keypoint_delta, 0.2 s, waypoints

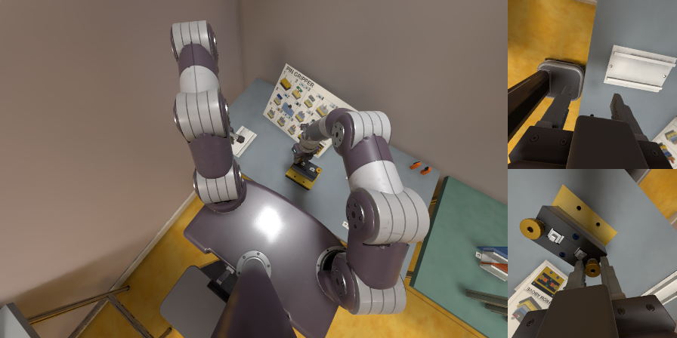R 213 770 367, 0 100 0, -97 0 -25, 27. L -131 764 426, 0 100 1, 57 -1 82, 66. Base. Camera 913, 0 92 38, 100 0 0

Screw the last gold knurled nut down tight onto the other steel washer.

R499501501511500503488500496 L500500500499500501499500501 B500500500
